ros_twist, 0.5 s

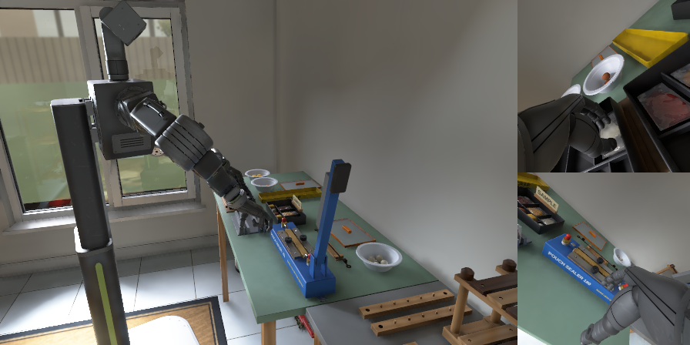R 344 -359 142, 0 0 -100, 94 -34 0, 74, tips 13 -4 105, 20 83 106, 6 83 105, -9 34 55, -18 33 50. L 599 302 30, 3 0 -100, -100 7 -3, 22, tips 12 -22 105, 20 -57 106, 5 -57 105, -8 -34 55, -18 -33 50. Base. Camera -105 -1188 652, 47 83 -32, 87 -50 -2

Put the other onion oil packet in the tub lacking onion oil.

right_twist: {linear: {x: 0.000, y: 0.000, z: 0.000}, angular: {x: 0.00, y: 0.00, z: 0.00}}
right_gripper: {position: 0.074}
right_thumb: {thumb_x: 0.000, thumb_y: 0.000, thumb_z: 0.000}
right_index: {index_x: 0.000, index_y: 0.000, index_z: 0.000}
right_middle: {middle_x: 0.000, middle_y: 0.000, middle_z: 0.000}
right_ring: {ring_x: 0.000, ring_y: 0.000, ring_z: 0.000}
right_little: {little_x: 0.000, little_y: 0.000, little_z: 0.000}
left_twist: {linear: {x: -0.013, y: 0.017, z: 0.100}, angular: {x: 0.01, y: 0.04, z: -0.27}}
left_gripper: {position: 0.022}
left_thumb: {thumb_x: 0.000, thumb_y: 0.000, thumb_z: 0.000}
left_index: {index_x: 0.000, index_y: 0.000, index_z: 0.000}
left_middle: {middle_x: 0.000, middle_y: 0.000, middle_z: 0.000}
left_ring: {ring_x: 0.000, ring_y: 0.000, ring_z: 0.000}
left_little: {little_x: 0.000, little_y: 0.000, little_z: 0.000}
cmd_vel: {linear: {x: 0.000, y: 0.000}, angular: {z: 0.000}}
